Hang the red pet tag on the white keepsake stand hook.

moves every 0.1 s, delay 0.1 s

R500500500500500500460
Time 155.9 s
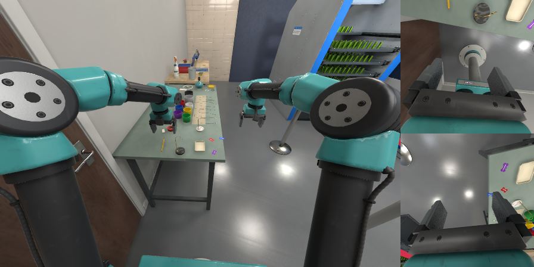C539 R567606397500600499400500506094 L457606384500600500600500493094

R494505505500500500460
R485512514499501500460
R476519522499503500463
R469524527500504499500
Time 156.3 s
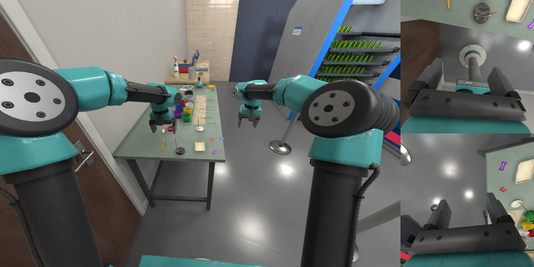C539 R561611402500600498400500508065 L457606384500600500600500493094

R466527529500505499500
R466529529500507500500
R467529529501509500500
R466530529501511500500
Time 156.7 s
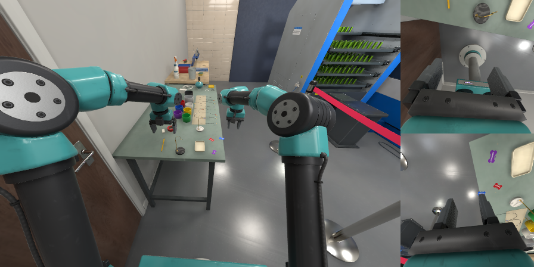C539 R548621413501600498401501517046 L457606384500600500600500493094

R467532528501513500500
R469533528502514501500
R470534527502517501500
R470537526502520501500
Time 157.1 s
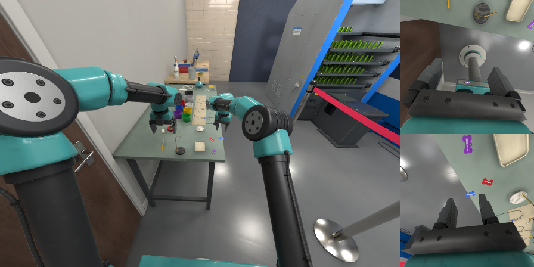C539 R532637427500600500408500540046 L457606384500600500600500493094

R474537522502520501500
R482534517501519500500
R488531512500517500500
R493525506499512500500
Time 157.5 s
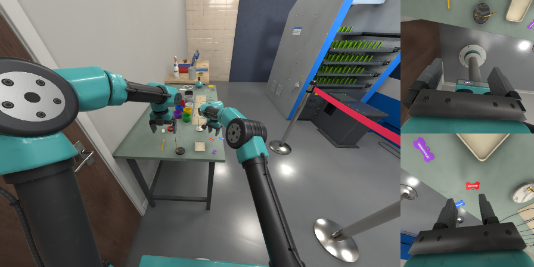C539 R524651435500600501422500563046 L457606384500600500600500493094

R498515503500507500500
R499507501
hold
hold
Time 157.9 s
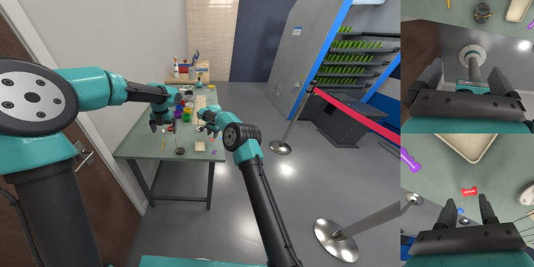C539 R523657436500600500428500569046 L457606384500600500600500493094

hold
R500501500
R499506501
R498512501499500501500
R498517501
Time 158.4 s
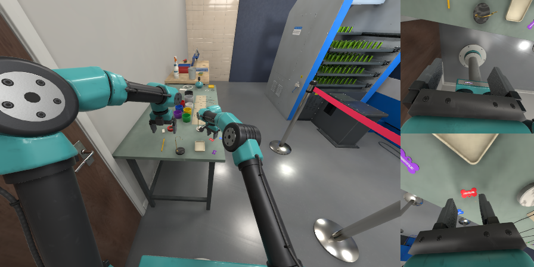C539 R522660436500600500428500569046 L457606384500600500600500493094

R498519502
R498517501
R499511501
R500506501
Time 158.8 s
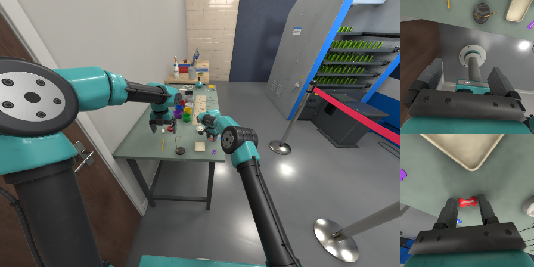C539 R521666436499600500428500569046 L457606384500600500600500493094

R500504500
hold
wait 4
R500502500500501500493
hold
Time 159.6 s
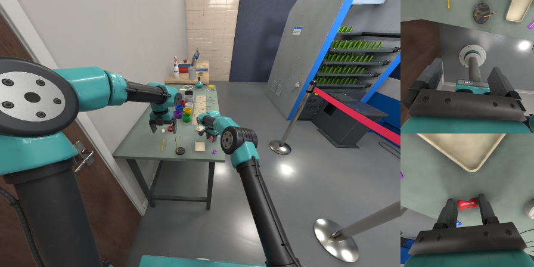C539 R521667437500600500428500569046 L457606384500600500600500493094

hold
R499501500
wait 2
R500501499500503500500
R502502497500509500500
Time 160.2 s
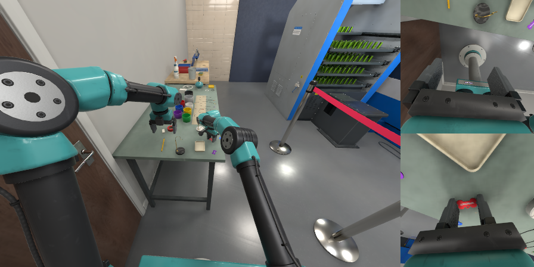C539 R522667436500600499429500570039 L457606384500600500600500493094

R505502494500511501500
R507502491500509501500
R508502489
R509502488500498500500
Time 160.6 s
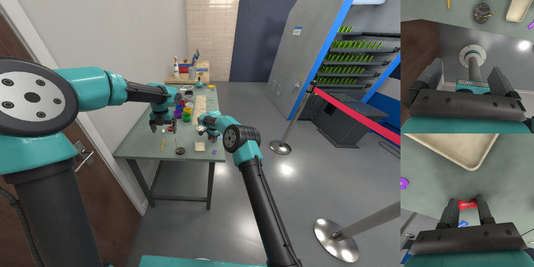C539 R523667434500600500438500578038 L457606384500600500600500493094

R509502489500492500500 L500500500
R509502491500486500500
R509501493500483500500
R508501495500482500500
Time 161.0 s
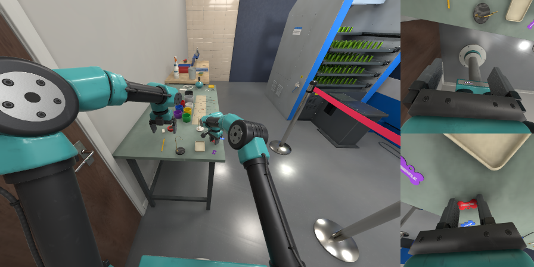C539 R527667429500600500427500569038 L457606384500600500600500493094

R507501496500481500500
R507501496500481500500
R508501497500481500500
R508501498500481500500
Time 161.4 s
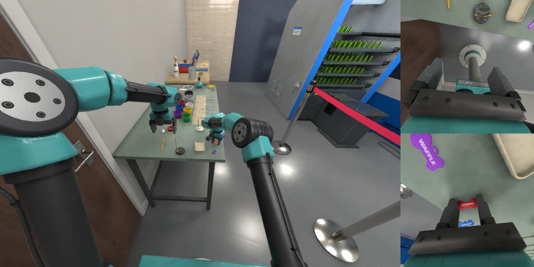C539 R530667427500600499413500549038 L457606384500600500600500493094

R509501498500481500500
R509501498501482500500
R510501499500483500500
R511501499500484500500
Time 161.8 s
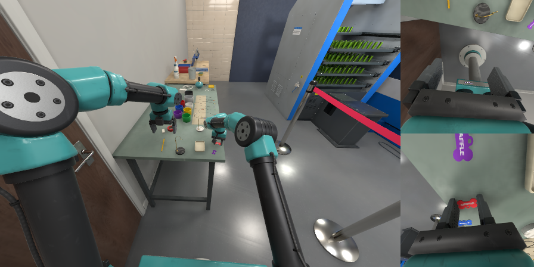C539 R533667426500600500402500522038 L457606384500600500600500493094

R512501499500489500500
R513502499500495500500
R511501500
R510501500
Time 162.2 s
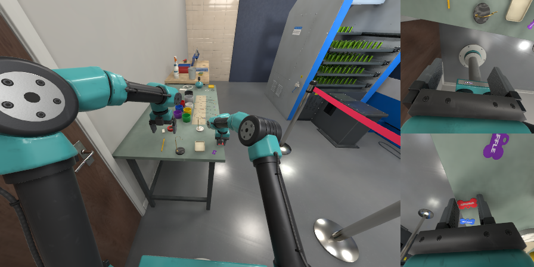C539 R538667426500600499400500505039 L457606384500600500600500493094

R506501500
R503501500
hold
hold
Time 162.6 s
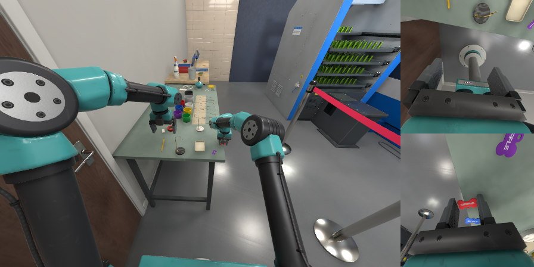C539 R541667426500600499400500505039 L457606384500600500600500493094

hold
hold
R500500500500500500506
hold
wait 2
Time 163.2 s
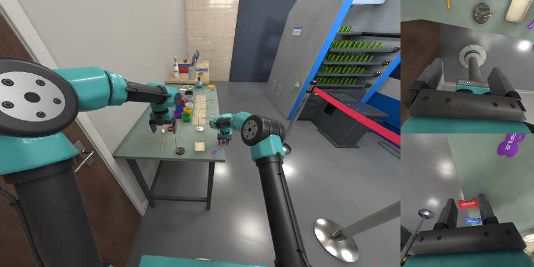C539 R542667425500600499400500505044 L457606384500600500600500493094

R499496500500504501500
R501489500499510504500
R503485499498517506500
R505487498495525509500
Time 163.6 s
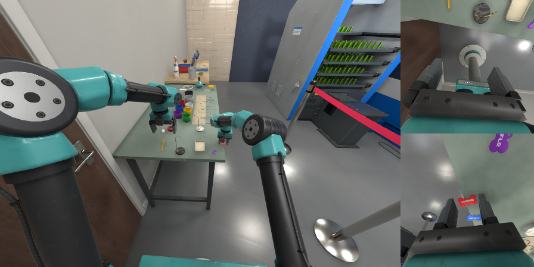C539 R542664425496600499401496516045 L457606384500600500600500493094

R506489498493530511500
R508490498491531512500
R508492498490530512500
R508494498489530512500
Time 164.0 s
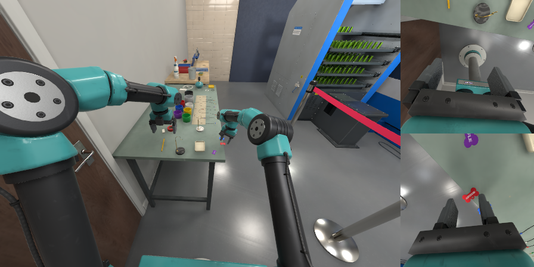C539 R545659424478597493420486558045 L457606384500600500600500493094

R508496498487529512500
R508496498486528513500
R509497498485528513500
R509497498484527513500
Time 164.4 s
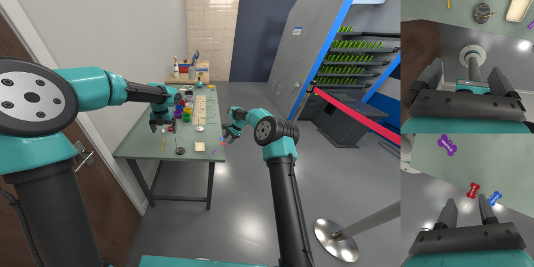C539 R548657424456589489456489589045 L457606384500600500600500493094

R508499498483525514500
R508499498482524514500
R508500498481523514500
R508500499480523515500
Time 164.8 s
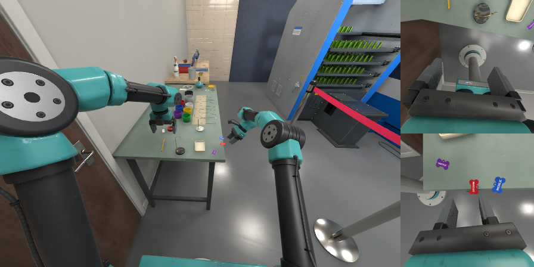C539 R552657423432573488498514599045 L457606384500600500600500493094

R508500499479521516500
R508501498478520516500
R507502499477518517500
R506503499476516518500
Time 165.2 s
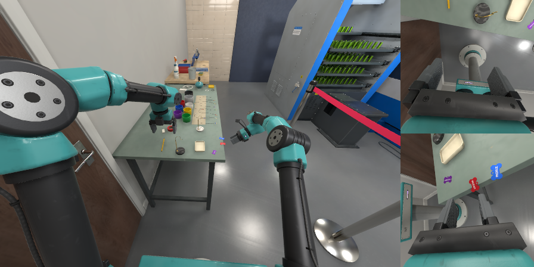C539 R555657422416553491518544588045 L457606384500600500600500493094

R505504499475514518500
R504505499474513519500
R501505500475511519500
R499508500474509520500
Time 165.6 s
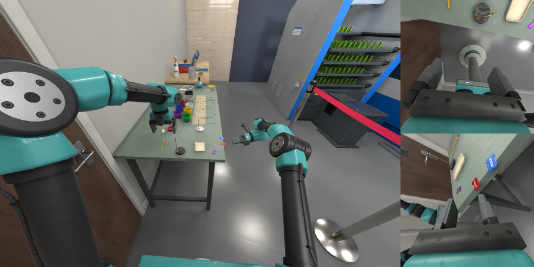C539 R557659422402521496516582555045 L457606384500600500600500493094

R497508500477506518500
R496507500484503513500
R497505500491501508500
R499503500
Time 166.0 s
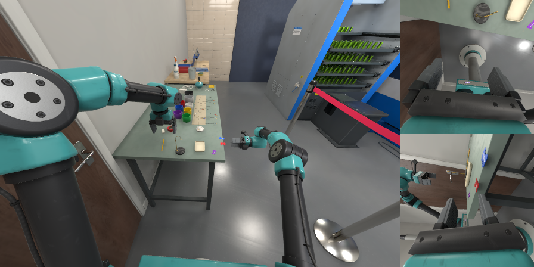C539 R555662422400500499500595531045 L457606384500600500600500493094

hold
hold
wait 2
R495504500495500500471
R489508501490500500500
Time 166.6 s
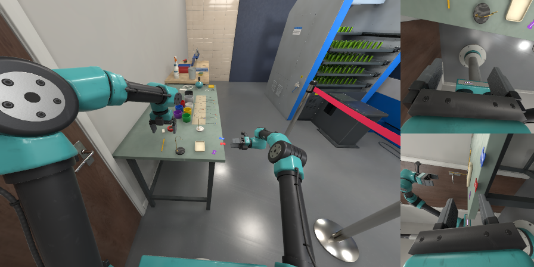C539 R555662422400500499499595531045 L457606384500600500600500493094

R485509501486500499500
R484508501483500499500
R484506501485499500500
R486504501489499500500
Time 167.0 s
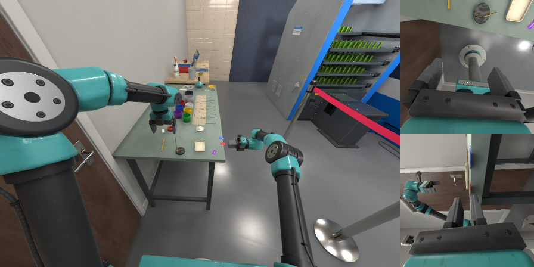C539 R549665422400500498500599511016 L457606384500600500600500493094

R488501501493500500500
R490500500
hold
R499500500
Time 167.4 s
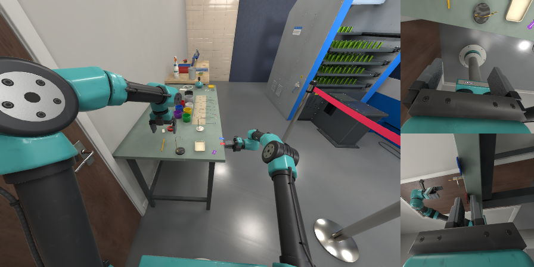C539 R544666423400500498500600500016 L457606384500600500600500493094

hold
hold
R500500500500500500484
hold
hold
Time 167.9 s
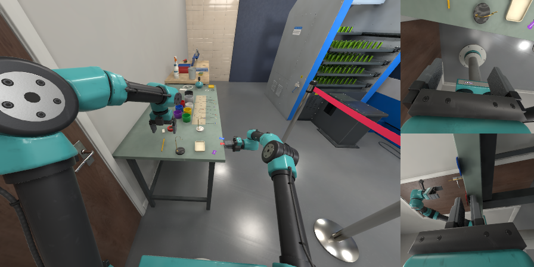C539 R543666423400500498500600500006 L457606384500600500600500493094

hold
hold
hold
hold
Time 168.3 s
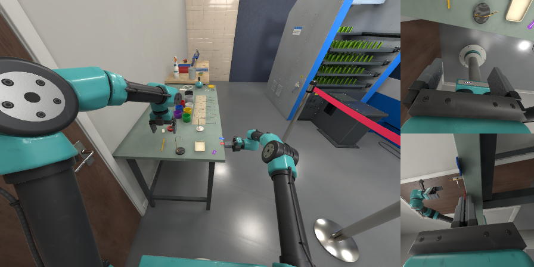C539 R543666423400500498500600500001 L457606384500600500600500493094

hold
R498489504506500496500 L506503514500506496500
R496478509513501491500 L512505528501512491500
R493473517520502486500 L515508538503518486500
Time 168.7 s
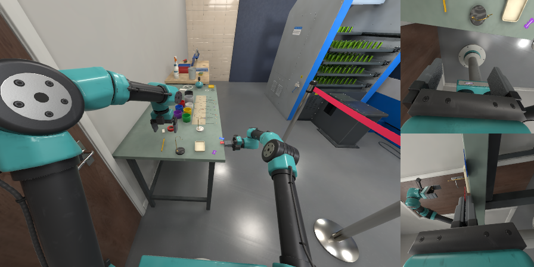C539 R543661424400507499506599509001 L460607390506600500599494484094

R491475523525502483500 L517508542506522483500
R488478527528502482500 L517509542508524483500
R487479530529502481500 L516509540511525483500
R486481531528502480500 L516509537514524483500
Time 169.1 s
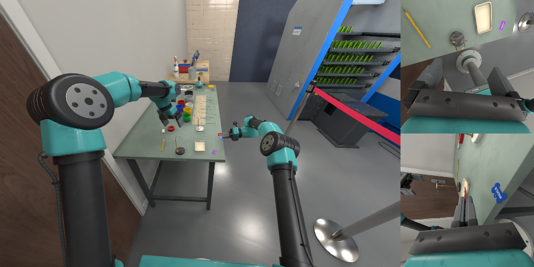C539 R538651436406532510532582547001 L468611408532595503582474449094

R486483532528502481500 L515508535515523484500
R485484533528502481500 L514508535517522485500
R484485534528503481500 L513509535520521486500
R484487533528503482500 L513508534522519487500
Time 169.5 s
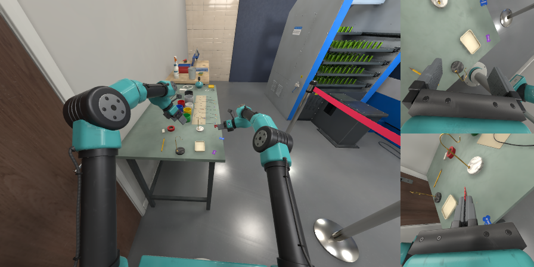C539 R531644450418549530552543573001 L474615424555583511553475419094

R484488534529503481500 L514509535524519488500
R483489532528503481500 L514509535525517489500
R481490531528503481500 L513510537526515490500
R481492529528503481500 L513511537528513491500
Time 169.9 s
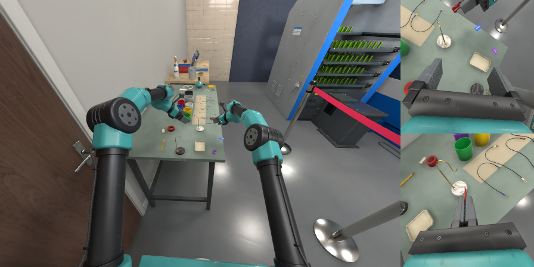C539 R525640463432552552560499580001 L480619437571568520529498404094

R480494526528502481500 L513512538529511492500
R480497521526502483500 L513512537527509494500
R483501515521502486500 L512512533523506496500
R485503508515502490500 L509510527518504497500
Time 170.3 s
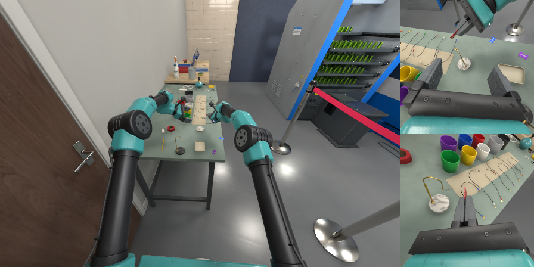C539 R516637474447543573556453569001 L486624453581549531515534407094

R487505502509502494500 L507508520514502498500
R492504500504501498500 L504503511
L501501504502500499500
hold
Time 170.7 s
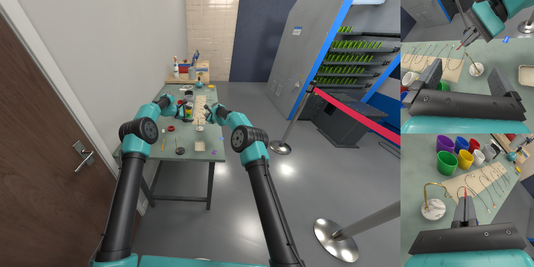C539 R512638475451538579552441561001 L489626461583542536513549414094

hold
hold
R498503499
R496506497
R495509495
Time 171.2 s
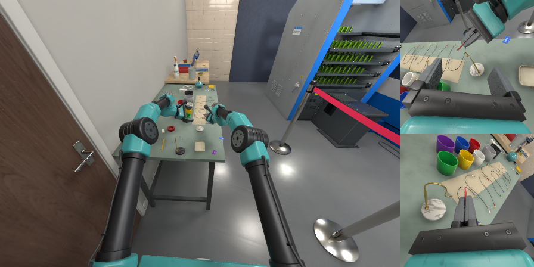C539 R512639475451538579553441561001 L488626461584541536513549414094

R495509495
R496508496
R497505497
R499502498
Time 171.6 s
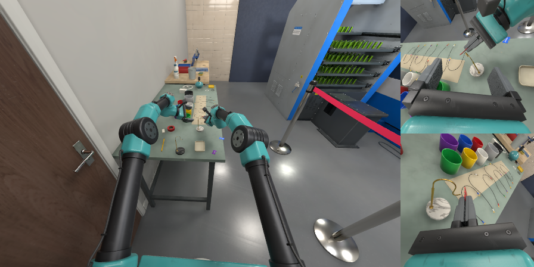C539 R509643473451538579553441561001 L488626461584541536513549414094

hold
R500500500
hold
hold
R500500499
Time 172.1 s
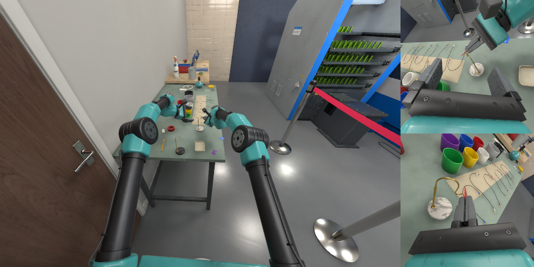C539 R509643472451538579553441561001 L488626461584541536513549414094

R499501498
R499501498
R499502498
R499502498
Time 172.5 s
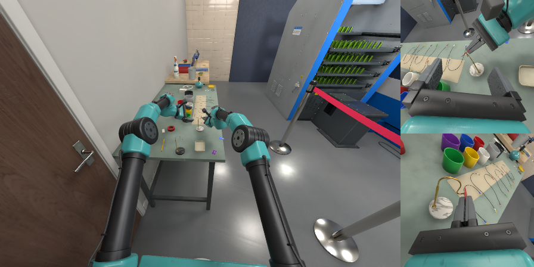C539 R509643471451538579553441561001 L488626461584541536513549414094

R499502498
R498502498498500502500
R498503498495500504500
R498503498494500505500
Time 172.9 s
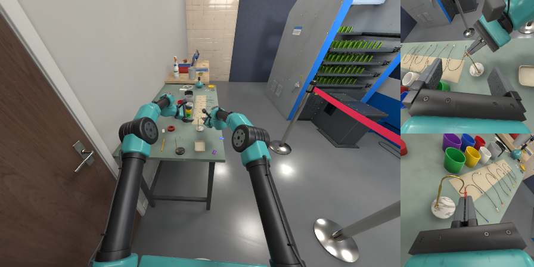C539 R508645470450539577554445563001 L488626461584541536513549414094

R498502498493500507500
R498502498492500507500
R499501498493500506500
R499501499496500504500
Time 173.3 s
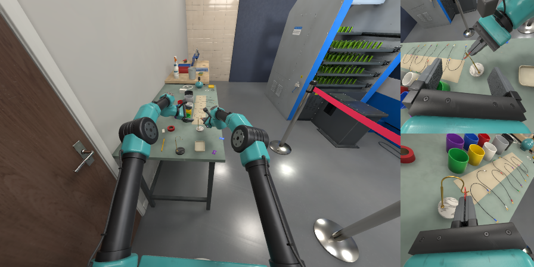C539 R507645470447542573559456568001 L488626461584541536513549414094

hold
hold
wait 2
R500499500500500500515
hold
